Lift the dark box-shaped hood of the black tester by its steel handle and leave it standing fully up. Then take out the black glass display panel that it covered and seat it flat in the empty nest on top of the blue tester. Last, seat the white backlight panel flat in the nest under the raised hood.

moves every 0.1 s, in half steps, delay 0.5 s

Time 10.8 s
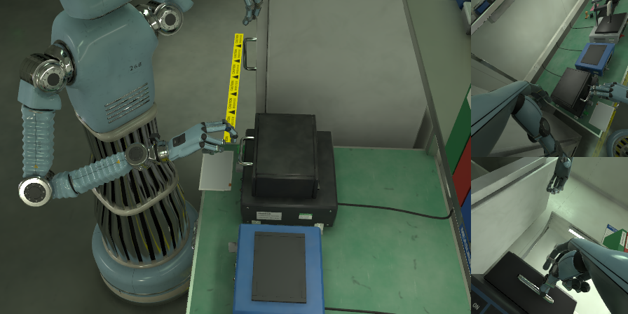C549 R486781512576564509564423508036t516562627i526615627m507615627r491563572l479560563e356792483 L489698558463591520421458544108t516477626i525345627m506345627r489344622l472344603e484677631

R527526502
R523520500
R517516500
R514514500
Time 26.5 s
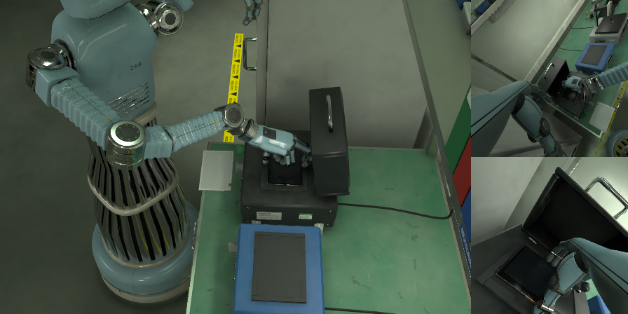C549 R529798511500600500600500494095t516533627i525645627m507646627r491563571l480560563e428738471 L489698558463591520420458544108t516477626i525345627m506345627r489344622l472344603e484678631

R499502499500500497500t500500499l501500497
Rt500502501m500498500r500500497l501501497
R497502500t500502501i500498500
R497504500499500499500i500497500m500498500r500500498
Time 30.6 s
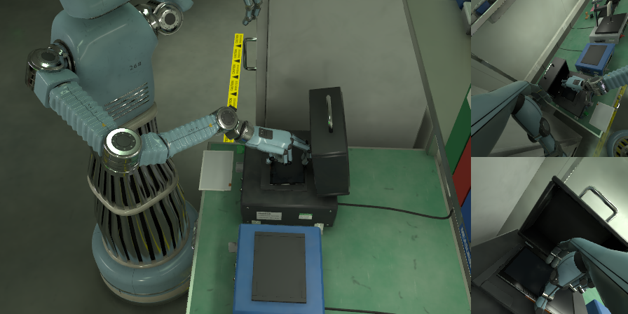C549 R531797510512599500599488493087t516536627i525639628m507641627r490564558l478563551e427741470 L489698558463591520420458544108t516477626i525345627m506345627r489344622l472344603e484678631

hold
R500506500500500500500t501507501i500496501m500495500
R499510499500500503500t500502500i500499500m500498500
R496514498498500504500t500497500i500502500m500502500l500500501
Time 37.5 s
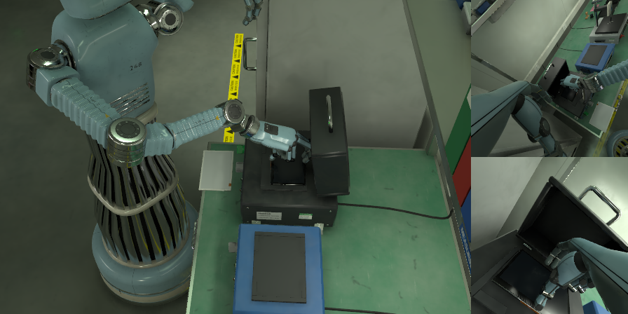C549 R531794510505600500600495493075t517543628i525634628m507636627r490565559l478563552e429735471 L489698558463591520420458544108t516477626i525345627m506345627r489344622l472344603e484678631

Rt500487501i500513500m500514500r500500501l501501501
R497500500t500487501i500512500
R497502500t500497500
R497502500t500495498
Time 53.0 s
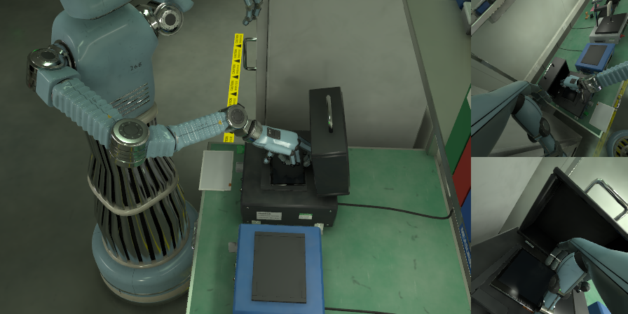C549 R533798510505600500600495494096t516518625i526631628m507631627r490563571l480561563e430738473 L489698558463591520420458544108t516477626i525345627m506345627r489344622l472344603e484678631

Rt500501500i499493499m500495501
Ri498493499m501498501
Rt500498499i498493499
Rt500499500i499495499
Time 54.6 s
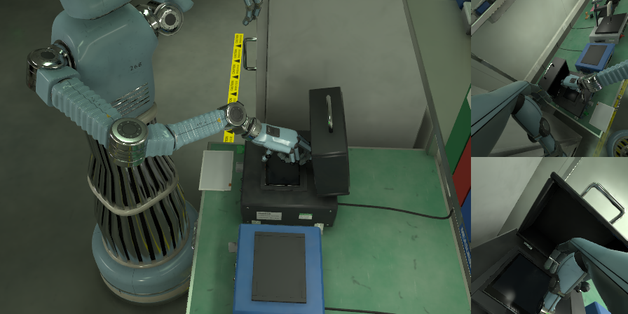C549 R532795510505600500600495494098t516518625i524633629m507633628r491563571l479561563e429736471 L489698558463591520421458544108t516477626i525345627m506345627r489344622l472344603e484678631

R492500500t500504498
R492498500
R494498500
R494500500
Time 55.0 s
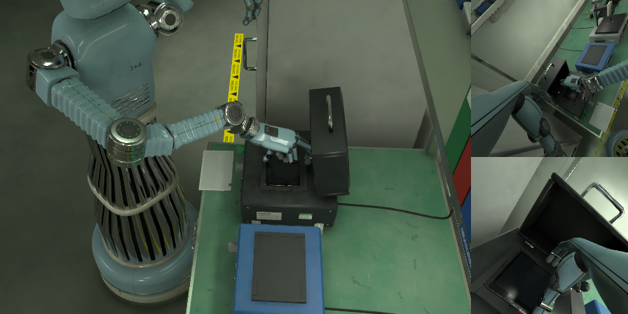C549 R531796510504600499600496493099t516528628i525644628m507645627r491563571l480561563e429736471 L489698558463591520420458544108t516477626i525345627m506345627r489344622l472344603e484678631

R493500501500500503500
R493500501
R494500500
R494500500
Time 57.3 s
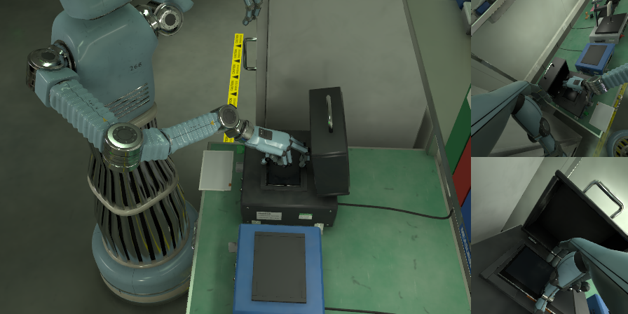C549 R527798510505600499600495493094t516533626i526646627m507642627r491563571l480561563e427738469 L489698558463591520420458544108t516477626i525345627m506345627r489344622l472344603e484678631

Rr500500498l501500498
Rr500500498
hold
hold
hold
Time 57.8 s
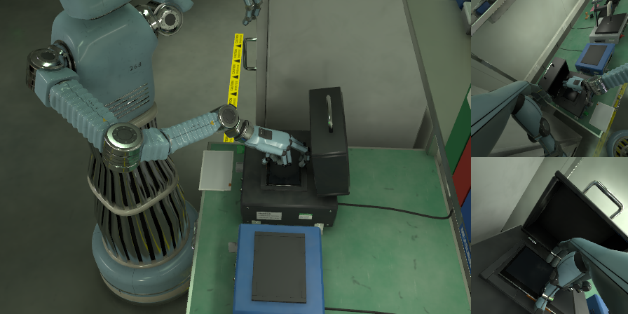C549 R527798510505600499600495493091t516535627i526643628m507643627r491563569l479561560e427738469 L489698558463591520420458544108t516477626i525345627m506345627r489344622l472344603e484678631

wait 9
R500504500500500500500
hold
R500502500
R499502499501500499500
R499502499500500497500
hold
R499500501500500497500m500497500l501500499
R499500501500500494500t500504501i500498500m500496501r499501498
R499500499499500493500l500500498
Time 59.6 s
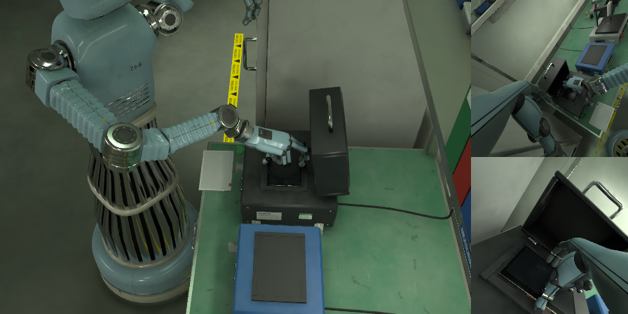C549 R527798510506600500600494493090t516536627i526642628m507643627r491563566l479561558e426738469 L489698558463591520420458544108t516477626i525345627m506345627r489344622l472344603e484678631

R499498499499500493500t500503500i500498500m500498500l500500499
R499500501500500492500t500503500i500498500
R499500501500500492500t500503500i500497500m500498500
hold
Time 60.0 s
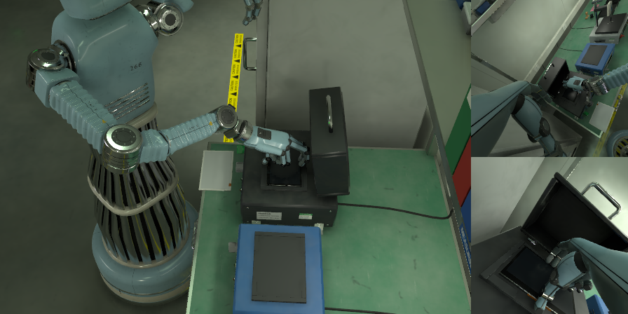C549 R527798510507600500600493493088t516536627i526641628m507641627r491563566l480561558e426739469 L489698558463591520420458544108t516477626i525345627m506345627r489344622l472344603e484678631

Rt500503501i500498500m500498500
Rt500503501r500500501
Ri500499500m500498500l501500501
R500500500500500500500t501503500m500499500
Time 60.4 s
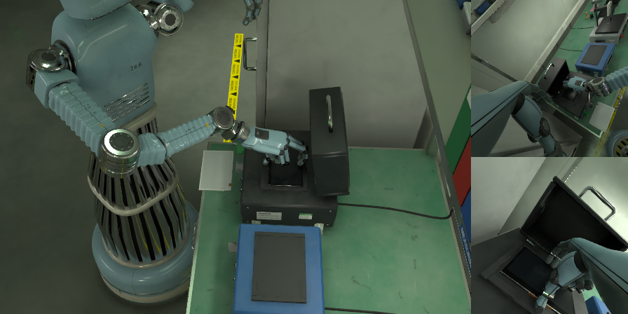C549 R527797510513599499599487494082t516539627i526638628m507638628r490563565l479561557e424742467 L489698558463591520420458544108t516477626i525345627m506345627r489344622l472344603e484678631

hold
Rt501503500i500499500
Rt500504501i500498500m500499500
Rm500498500
R503500500500500500500m500499500
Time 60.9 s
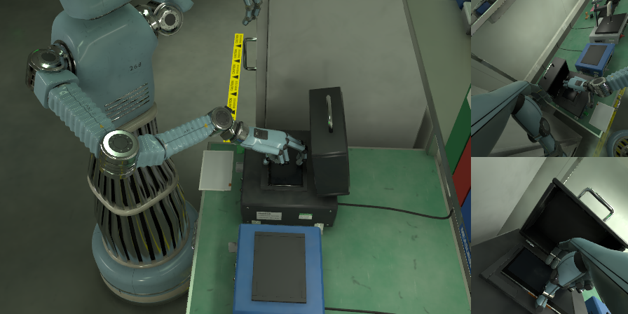C549 R527797510513599499599487493079t516540628i526636628m507636628r490563566l479561557e424742467 L489698558463591520420458544108t516477626i525345627m506345627r489344622l472344603e484678631

R509498497500500508500t500499500i500503500m500503500r500500502l501500501
R514498497501500513500t500494499i500508500m500508500r500500503l501500502
R513502499501500510500t500492499i500510500m500510500l500500502
R508506500500500506500t500493499i500507499r500500503l500500502
R500506500498500504500r500500503l501500502
R493504501500500503500t501497499l501500502
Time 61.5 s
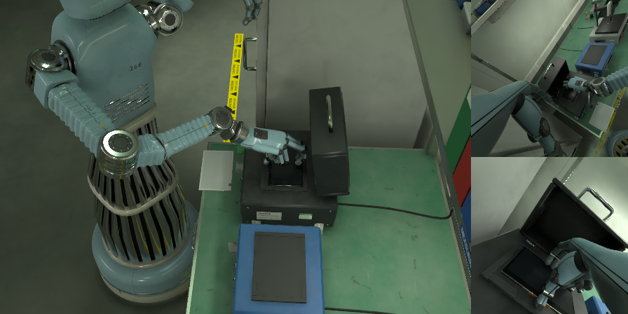C549 R527797510513599499599487494076t516541628i526634628m507634628r490563566l479561558e424742467 L489698558463591520420458544108t516477626i525345627m506345627r489344622l472344603e484678631

R493502501t501500500
Rr500500501l501500501
hold
Rt500501500
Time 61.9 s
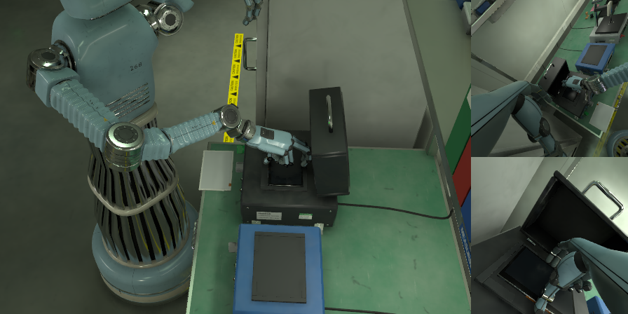C549 R529798510505600500600495494094t516533627i526644628m507644628r491563569l479561560e427738470 L489698558463591520420458544108t516477626i525345627m506345627r489344622l472344603e484678631

Rt500509501
Rt500503501i500498501m500499500
Rt500503501i500497501m500498500r500500498l500500498
Rt500502500i500495501m500496500r500500497l500500497
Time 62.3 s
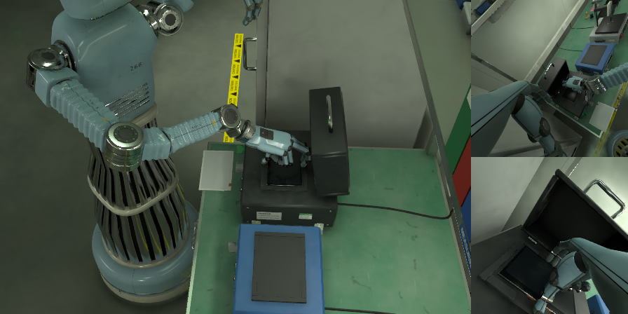C549 R528798510504600500600496494097t516532626i526645627m507645627r491563572l480561562e427738470 L489698558463591520420458544108t516477626i525345627m506345627r489344622l472344603e484678631

R499502499r500500496
Rl501500498
R499504499500500500500t500503501i500496501m500496501r500500498
hold
R499504499500500500500
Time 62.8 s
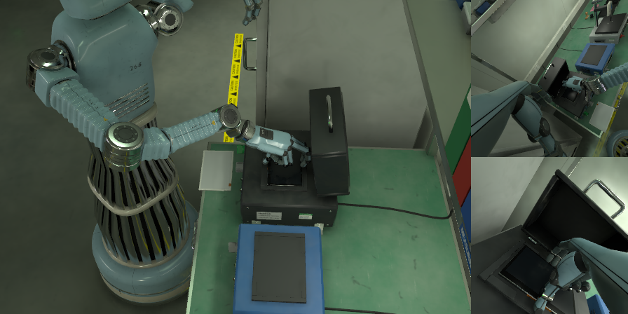C549 R528798510504600500600496494093t516535627i526645627m507645627r491563571l479561561e427738470 L489698558463591520420458544108t516477626i525345627m506345627r489344622l472344603e484678631

Ri500497500
R499506499500500500500l500500499
hold
Rt500504500m500496500r499501498
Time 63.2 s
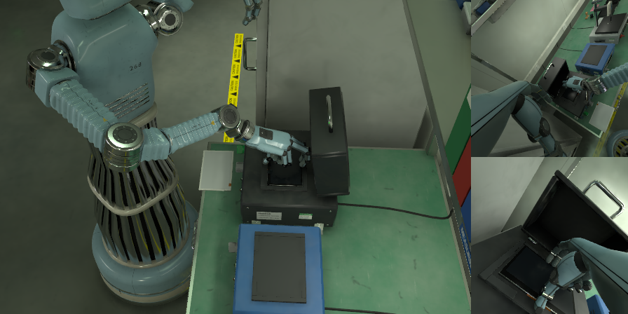C549 R528798510505600500600495494089t517537627i526642628m507643627r491563567l480561559e427738469 L489698558463591520420458544108t516477626i525345627m506345627r489344622l472344603e484678631

hold
Rt500505501i499497501m500495501r499501498l501500499
R497504500499500499500t500505501i499496501m500494501r500500498l501500498
R497502500500500494500
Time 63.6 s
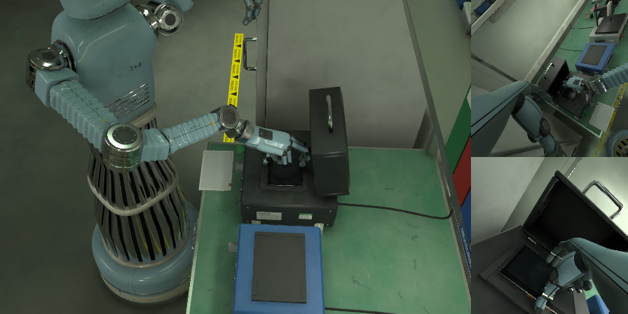C549 R528798510505600500600495494088t517537627i526641627m507643627r490563566l479561558e426738469 L489698558463591520420458544108t516477626i525345627m506345627r489344622l472344603e484678631

R497500500500500492500t500506501i500494501m500493500r500500498l501500498
R497498500499500487500
R497498500499500487500t500508501i500494501m500492500r499501498
hold
Rt500509501i500493501m500492500r500501498l500500498
hold
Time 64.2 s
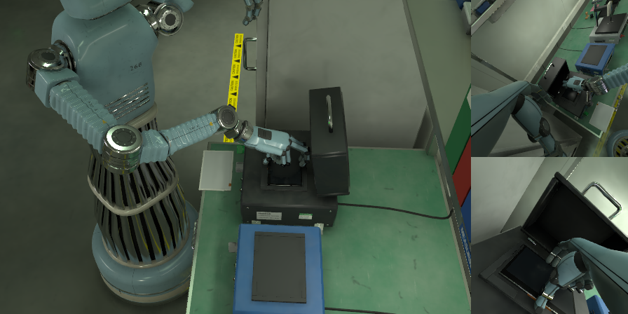C549 R527798510508600500600492494088t516537627i525641628m507643628r491563564l479561556e426739469 L489698558463591520421458544108t516477626i525345627m506345627r489344622l472344603e484678631

Rt500510502m500491500r500501498
R501502499
R510502499t500511502i500492501m500490500r499501498l501501498
R517502498
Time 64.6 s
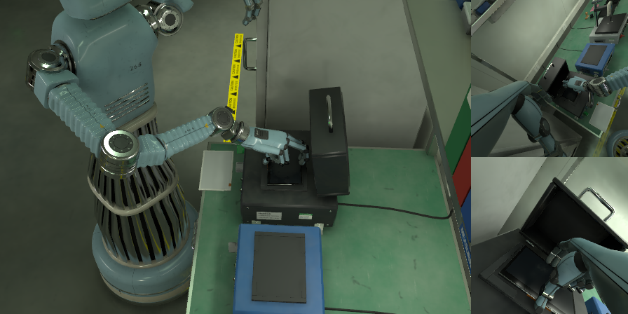C549 R527797510513599499599487494087t516538627i526641628m507643627r491564561l479561554e424742468 L489698558463591520420458544108t516477626i525345627m506345627r489344622l472344603e484678631

R520502498500500500500t501512501i499491501m500489500r500500498l500501498
R520502498500500503500
R520504498500500506500
R518504499500500506500e521482516
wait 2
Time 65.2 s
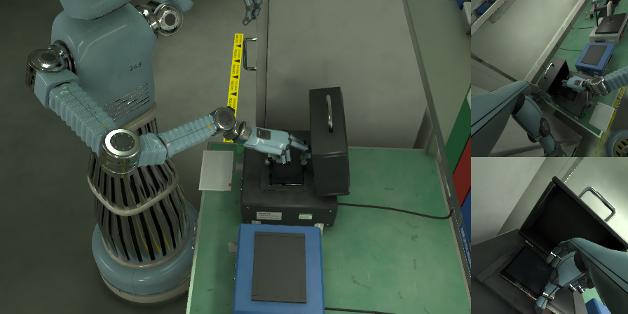C549 R530797510513599499599487494087t516538627i526640628m507643627r490565559l479562552e426742469 L489698558463591520420458544108t516477626i525345627m506345627r489344622l472344603e484678631

hold
R500504500t499494500i500499500m500499500l501500500
Ri500500499m499500500
Rt499494500i500501500m500501500
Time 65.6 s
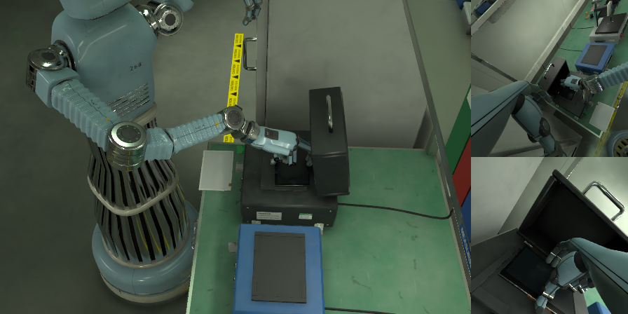C549 R533797510508600499599492494087t516538627i526640627m507643627r491564558l478563551e429738472 L489698558463591520420458544108t516477626i525345627m506345627r489344622l472344603e484678631

Rt499493499m500501500
Rt499492498i500500501
Rt499492498i500499500
Rt499492498
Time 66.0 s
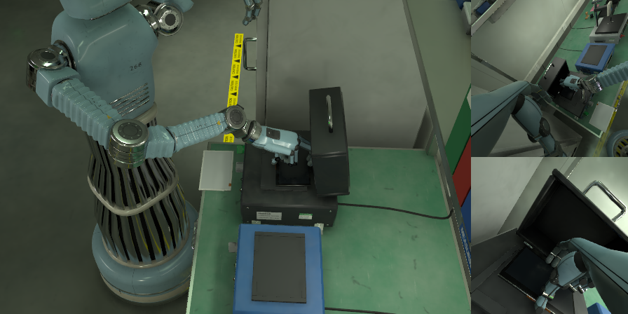C549 R533797510508600499599492494088t516536627i526640627m507642627r491564558l478563551e429738472 L489698558463591520420458544108t516477626i525345627m506345627r489344622l472344603e484678631

Rt499493498
Rt499494498
Rt500494498m500499500
Rt500494498
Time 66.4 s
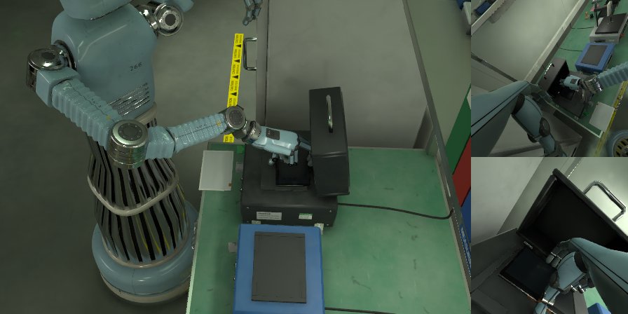C549 R534798510509600499599491494099t514526626i526641628m507643627r491564558l478563551e429738472 L489698558463591520420458544108t516477626i525345627m506345627r489344622l472344603e484678631

Rt500494498i500500501
Ri500501500
R500504500500500506500
R503508500501500510500i500499500
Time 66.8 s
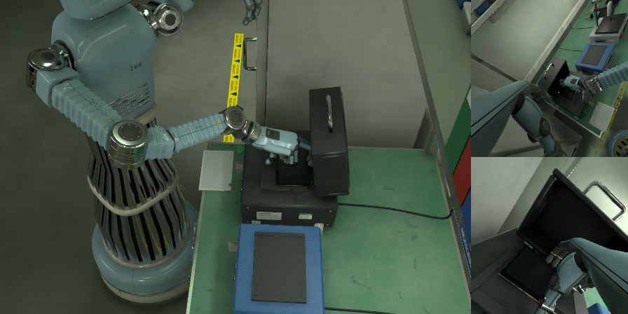C549 R534798510509600499599491494106t513519624i526640627m507643627r491564558l478563551e429739472 L489698558463591520420458544108t516477626i525345627m506345627r489344622l472344603e484678631

R503512500501500513500t500500501m500500501
R501514499501500513500
R500514500t500501501
Rt500502501m500500501
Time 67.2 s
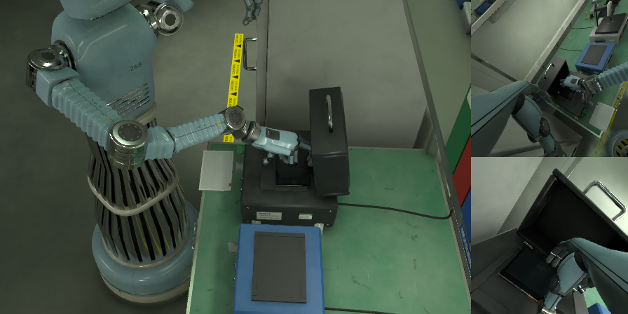C549 R533798510509600499599491494108t513513622i526641627m507643627r491564558l478563551e429739472 L489698558463591520420458544108t516477626i525345627m506345627r489344622l472344603e484678631

hold
hold
R499518499500500508500t500501501m500501501
R500520500501500510500
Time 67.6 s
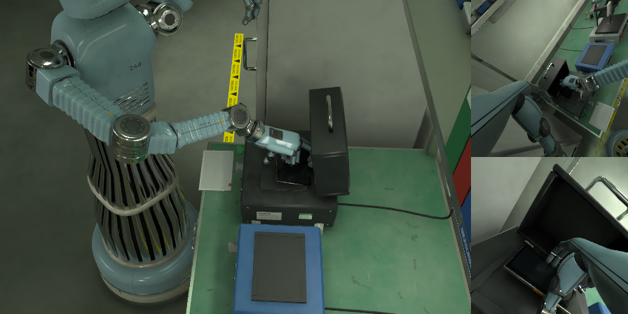C549 R534798510503600500600497494108t513515623i526641627m507642626r491564558l478563551e431736474 L489698559463591520420458544108t516477626i525345627m506345627r489344622l472344603e484678631

R500522500t500501500m500501500
R500522500501500510500t500498499
Rt500499500m500501501
hold
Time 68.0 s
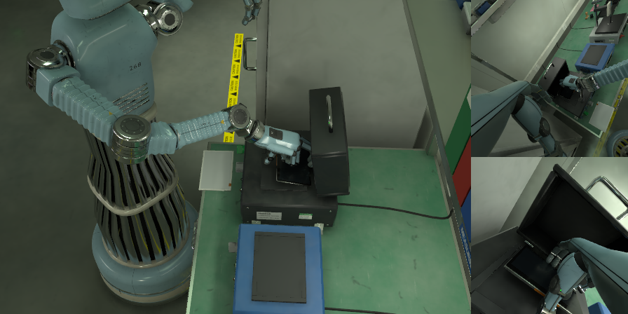C549 R534798510504600500600496494108t513516624i526641627m507642626r491564558l478563551e431736474 L489698559463591520420458544108t516477626i525345627m506345627r489344622l472344603e484678631

R499520499
Rt500497499m500500501
R497518500501500507500t500497499
R496516498
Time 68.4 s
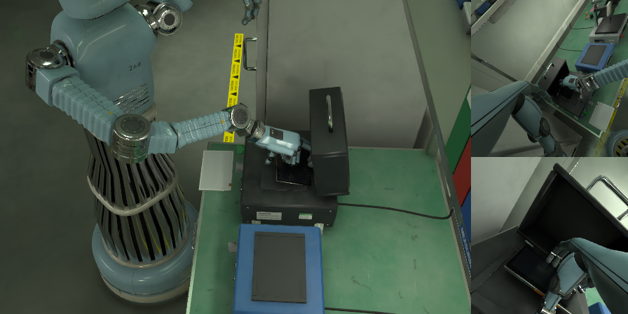C549 R534798510503600500600497494106t514518625i526641627m506642625r491564558l478563551e432736474 L489698559463591520420458544108t516477626i525345627m506345627r489344622l472344603e484678631

R494514500501500507500t499497499m500500501
Ri500499501
hold
R497514500
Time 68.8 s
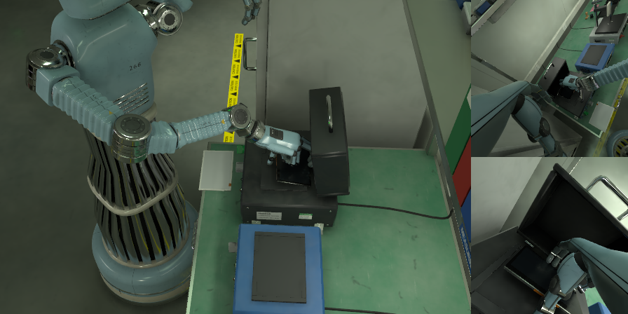C549 R534798510503600500600497494102t514522627i526641627m506642625r491564558l478563551e432736474 L489698559463591520420458544108t516477626i525345627m506345627r489344622l472344603e484678631

Rt500497499
Rm500499502
hold
hold
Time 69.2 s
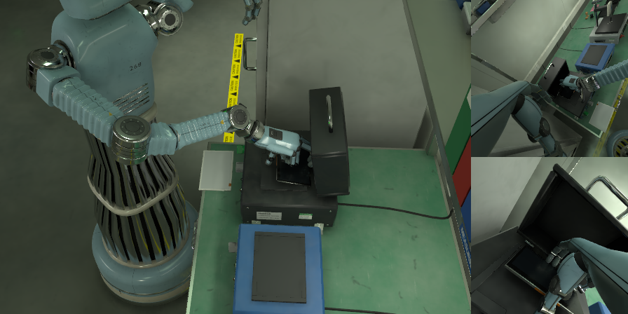C549 R534798510503600500600497494104t514522626i526642627m506643625r491564558l478563551e431736473 L489698559463591520420458544108t516477626i525345627m506345627r489344622l472344603e484678631

Rm500499501
hold
hold
hold
hold
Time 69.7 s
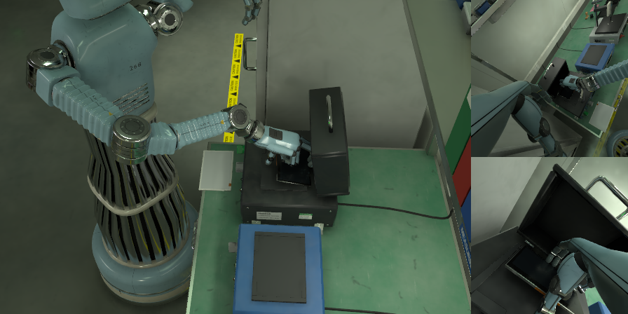C549 R534798510503600500600497494105t514521626i526642627m506643626r491564558l478563551e431736474 L489698559463591520420458544108t516477626i525345627m506345627r489344622l472344603e484678631

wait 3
R494514500500500508500
hold
R494514500
Rm500498501
hold
hold
R494516500
R493516501500500508500
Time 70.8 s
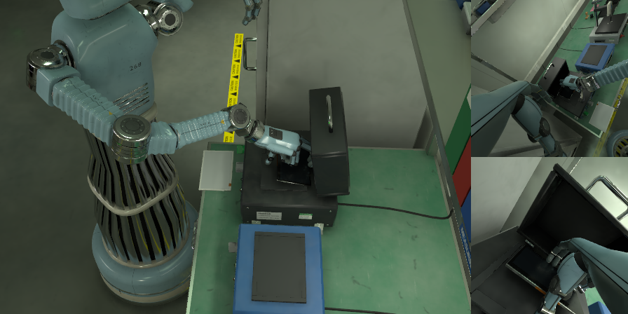C549 R534798510502600500600498494106t514520626i526642627m507644626r491564558l478563551e431736474 L489698559463591520420458544108t516477626i525345627m506345627r489344622l472344603e484678631

R492516500
R492516500
hold
Rm500496501
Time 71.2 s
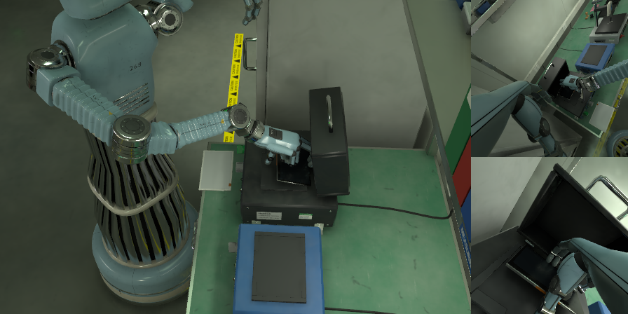C549 R533798510502600500600498494106t514520626i526643627m507644626r491564558l478563551e431736473 L489698559463591520420458544108t516477626i525345627m506345627r489344622l472344603e484678631

hold
hold
R492516500
hold
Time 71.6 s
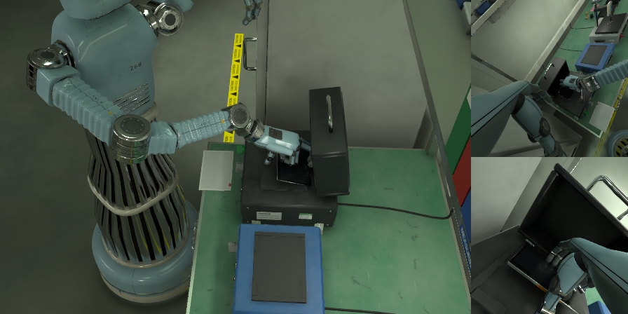C549 R533798510502600499600498494108t514520626i526644626m507645625r491564558l478563551e431735473 L489698559463591520420458544108t516477626i525345627m506345627r489344622l472344603e484678631

R490516501m500495501
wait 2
R492516500i500496501
R492516500501500507500
hold
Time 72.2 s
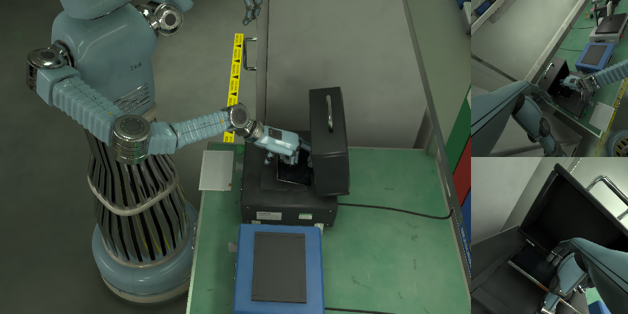C549 R533798510502600499600498494108t514520626i526645626m507646625r491564558l478563551e431736473 L489698559463591520420458544108t516477626i525345627m506345627r489344622l472344603e484678631

hold
R494516500
R496518498
R497520500
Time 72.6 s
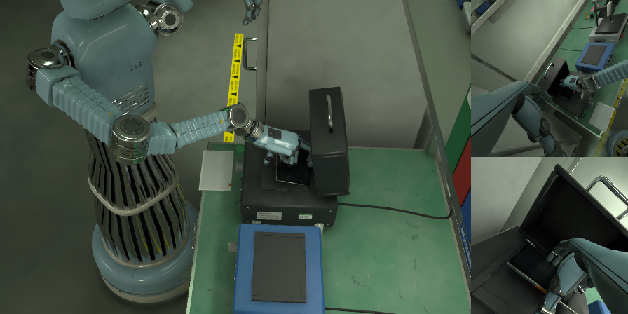C549 R533798510502600500600498494108t514520626i526645626m507646625r491564558l478563551e431736473 L489698559463591520420458544108t516477626i525345627m506345627r489344622l472344603e484678631

hold
R496518498
Ri500497501
R494516500
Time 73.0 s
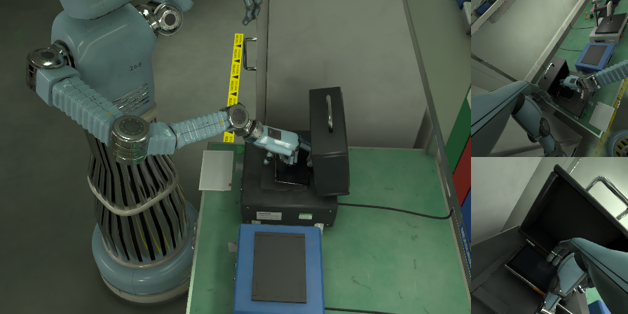C549 R533798510502600500600498494108t514520626i526644626m507645624r491564558l478563551e431736473 L489698559463591520420458544108t516477626i525345627m506345627r489344622l472344603e484678631

hold
Rt500503500
hold
Rt500504501i500497502
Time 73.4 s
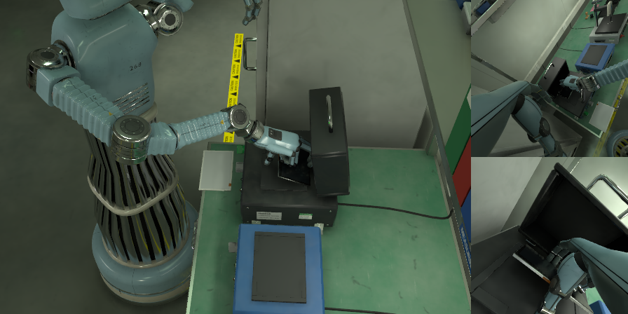C549 R533798510502600500600498494108t514520626i526644626m507645625r491564558l478563551e431736473 L489698559463591520420458544108t516477626i525345627m506345627r489344622l472344603e484678631

Rt501506502
Rt501506502
Rt501504501m500497501
Rt500503500
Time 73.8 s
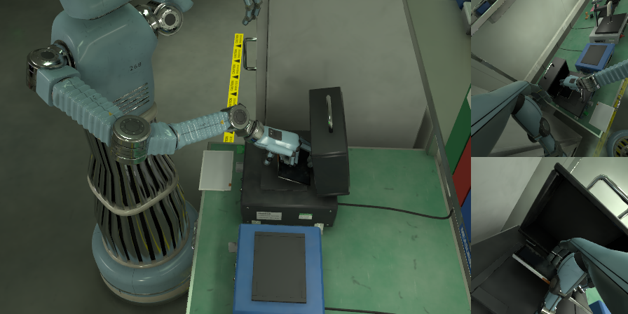C549 R533799510502600500600498494105t514523626i526644625m507645625r491564558l478563551e431736473 L489698559463591520420458544108t516477626i525345627m506345627r489344622l472344603e484678631

Rt500503500m500496501
Rt501505501
hold
Ri500496501
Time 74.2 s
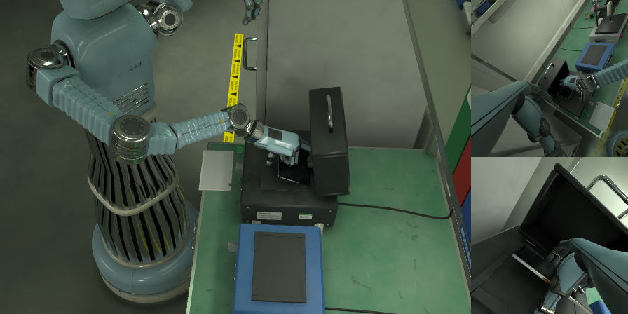C549 R533798510502600500600498494101t514528628i526645626m507645625r491564558l478563551e431736473 L489698559463591520420458544108t516477626i525345627m506345627r489344622l472344603e484678631

hold
hold
Rt500501500
Rt500501500
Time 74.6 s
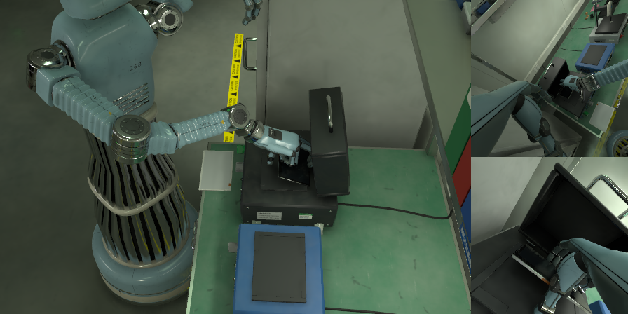C549 R533798510501600500600499494098t515530628i526645626m507645625r491564558l478563551e431736473 L489698559463591520420458544108t516477626i525345627m506345627r489344622l472344603e484678631

hold
hold
R494516500500500508500
R494516500501500510500
